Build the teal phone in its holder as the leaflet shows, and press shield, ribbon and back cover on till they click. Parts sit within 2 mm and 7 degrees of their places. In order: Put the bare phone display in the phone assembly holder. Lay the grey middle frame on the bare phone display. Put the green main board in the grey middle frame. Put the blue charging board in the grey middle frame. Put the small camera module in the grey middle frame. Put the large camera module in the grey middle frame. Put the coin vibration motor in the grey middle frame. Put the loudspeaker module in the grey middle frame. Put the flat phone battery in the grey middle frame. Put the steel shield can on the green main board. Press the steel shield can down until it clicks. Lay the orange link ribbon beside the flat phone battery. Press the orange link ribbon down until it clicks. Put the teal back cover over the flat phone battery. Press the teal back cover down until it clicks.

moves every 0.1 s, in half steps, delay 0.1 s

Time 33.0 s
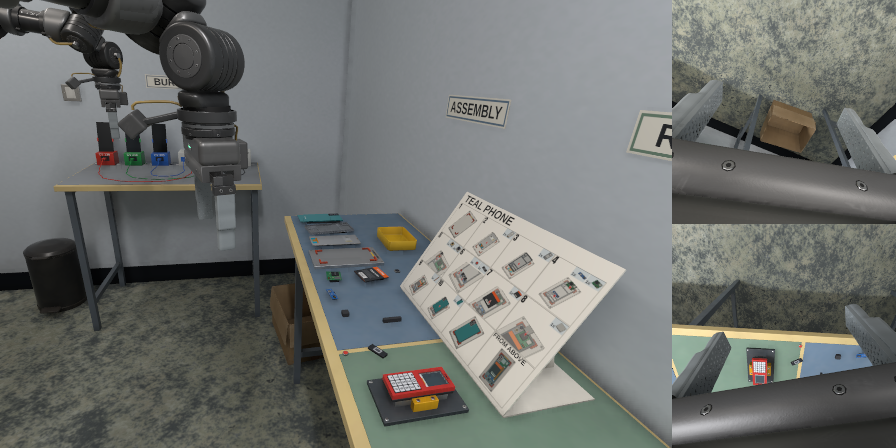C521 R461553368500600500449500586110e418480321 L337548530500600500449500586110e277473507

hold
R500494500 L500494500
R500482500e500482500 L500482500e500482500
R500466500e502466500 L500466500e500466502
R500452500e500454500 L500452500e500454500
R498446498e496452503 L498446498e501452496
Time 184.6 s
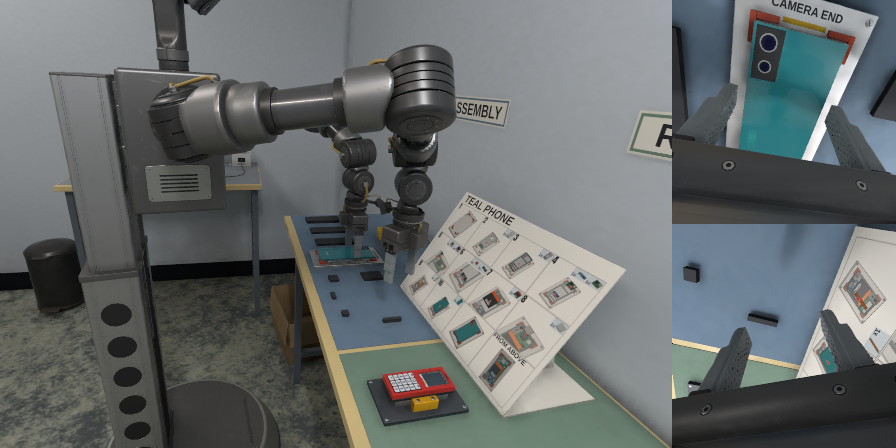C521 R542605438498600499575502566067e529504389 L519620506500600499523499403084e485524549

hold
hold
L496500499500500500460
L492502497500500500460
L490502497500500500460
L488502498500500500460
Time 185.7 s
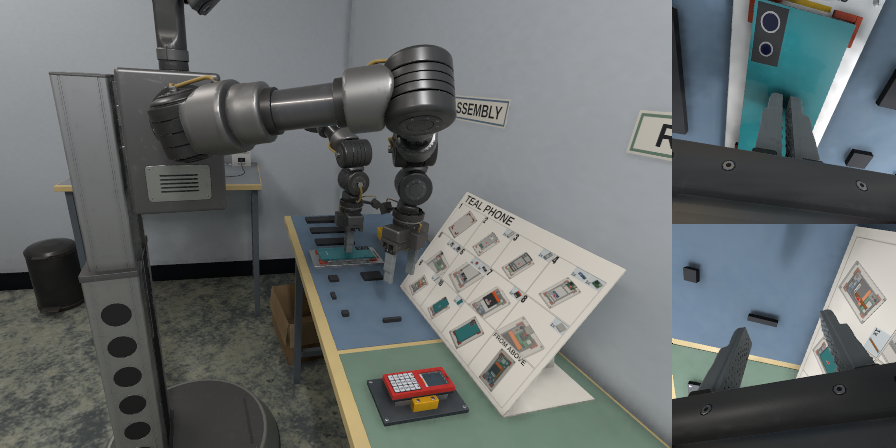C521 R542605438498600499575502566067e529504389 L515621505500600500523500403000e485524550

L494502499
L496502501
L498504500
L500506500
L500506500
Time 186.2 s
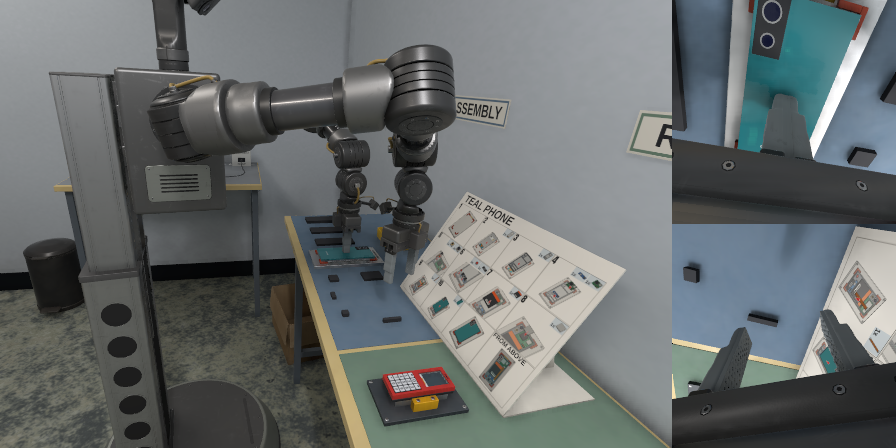C521 R542605438498600499575502566067e529504389 L514622505500600500523500403000e485525550

hold
hold
L500508500
L500514500
L500520500
L500524500
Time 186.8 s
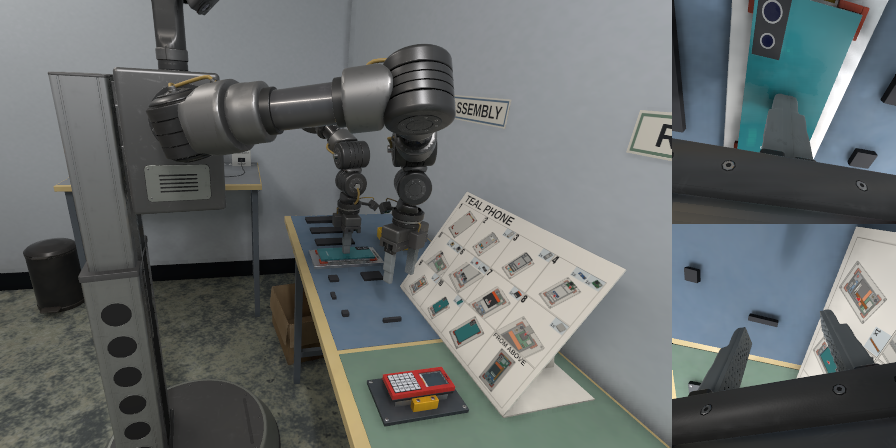C521 R542605438498600499575502566067e529504389 L514622505500600500524500403000e485525550

L500528500
L500530500
R504502501
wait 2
L500518500
L498506500
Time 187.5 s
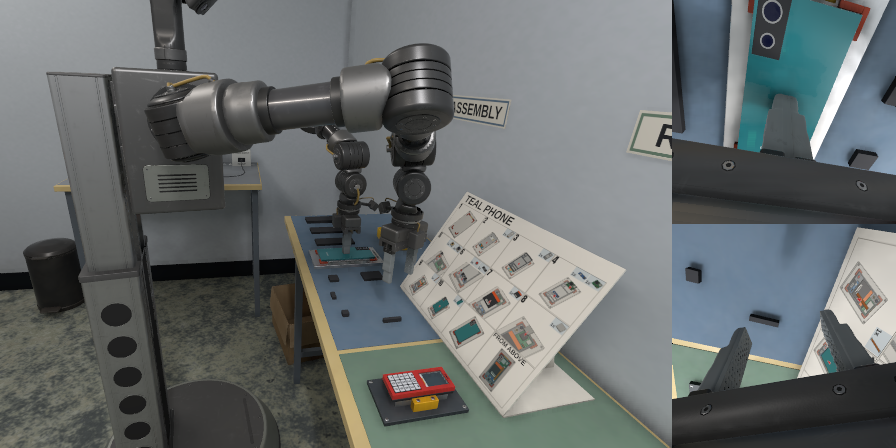C521 R542605438499600499575502566067e529504389 L514622505501600500524500403000e485525550

L500504500
hold
L500504500
hold
hold
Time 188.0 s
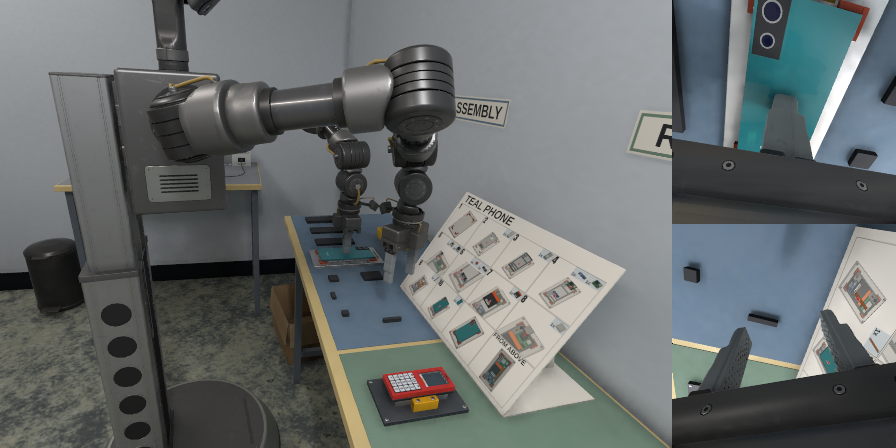C521 R542605438498600499575502566067e529504389 L514622504500600500523500403000e485525550

L498494500
L498486500
L500486500
hold
hold
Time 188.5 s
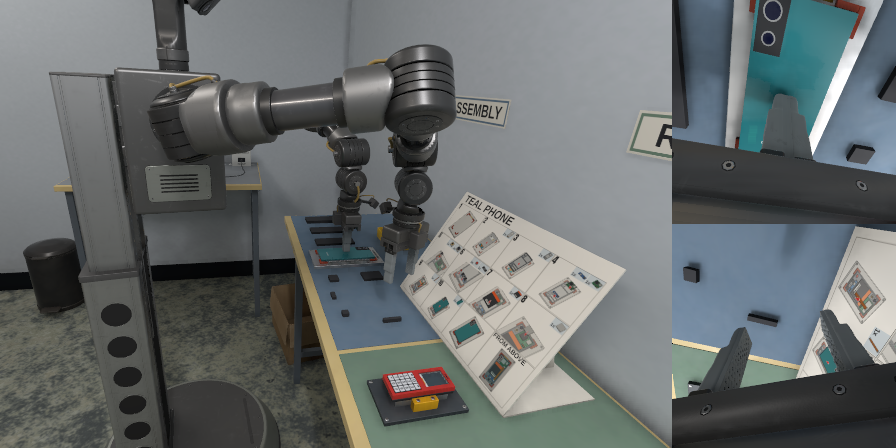C521 R542605438498600499575502566067e529504389 L514620504500600500523500403000e485524551

hold
L498476502500500500540e501474504
L495450507500500500540
L485430522500500500540
L473426540500500500540
L467434553500500500540
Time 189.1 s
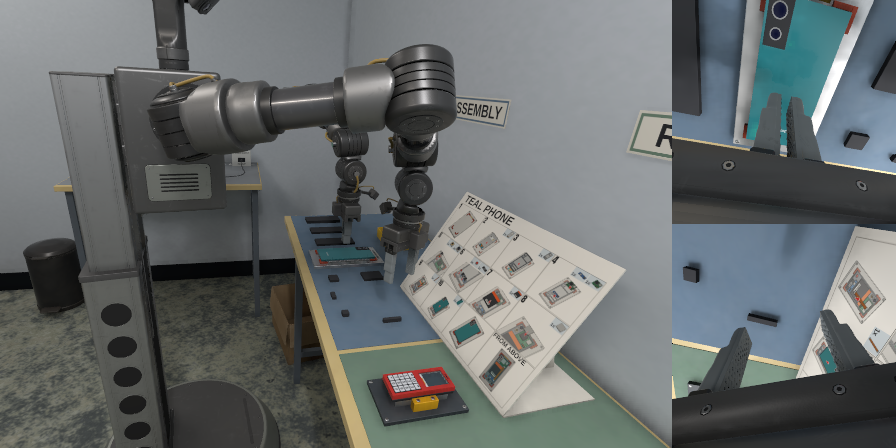C521 R542605438498600499575502566067e530503389 L512610507500600500523500403022e483513557

L463450557500500500540
L468466551500500502526e475460552
L475476538e480456531
L486486520e488468514
hold
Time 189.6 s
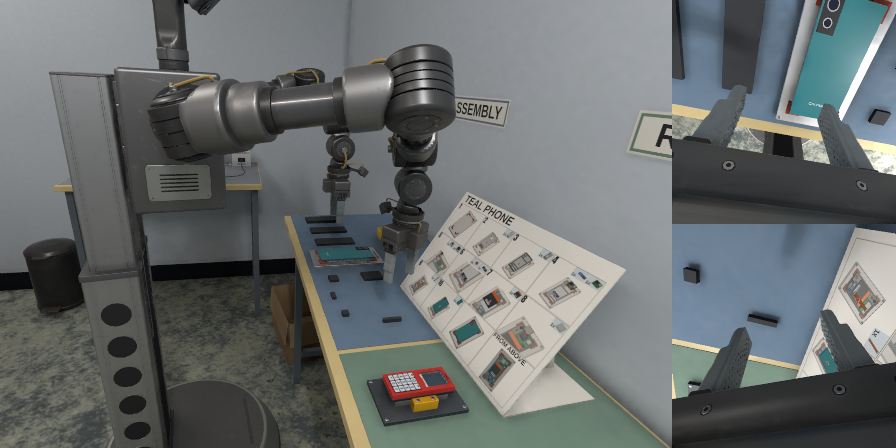C521 R542605438498600499575502566067e529504389 L504599519500600500523500403069e478503568

L498500500
hold
hold
L500500500
hold
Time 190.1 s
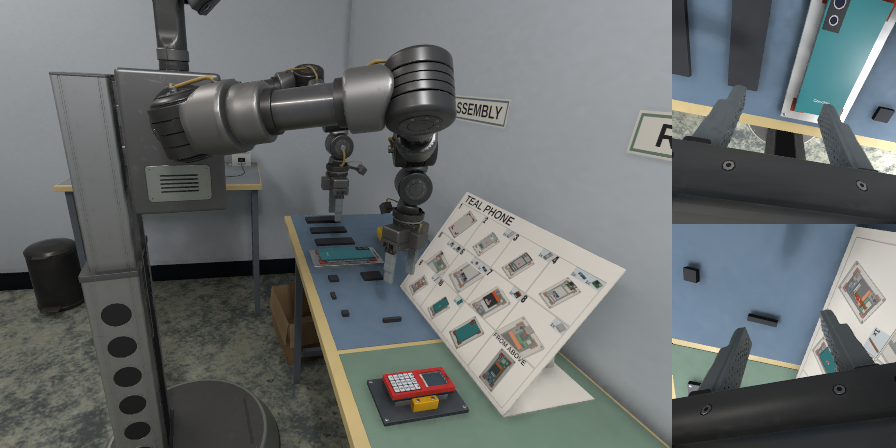C521 R542605438498600499575502566067e529504389 L504599520500600500523500403069e478503568

hold
hold
hold
hold
hold
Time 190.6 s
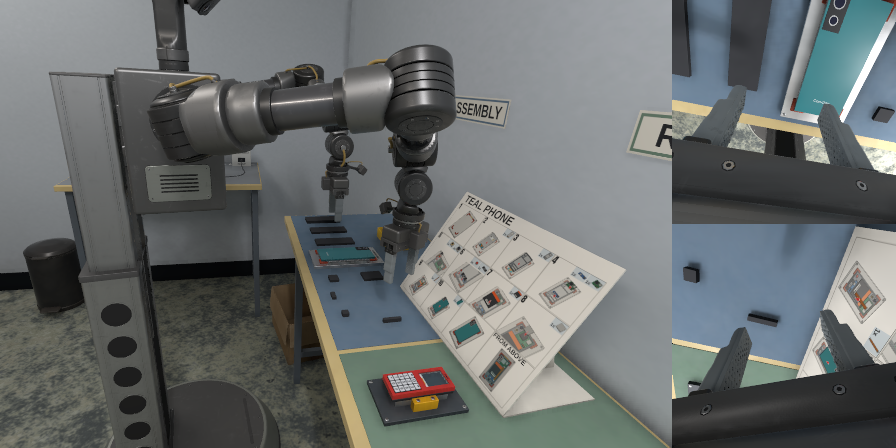C521 R542605438498600499575502566067e529504389 L504599520500600500523500403069e478503568

done
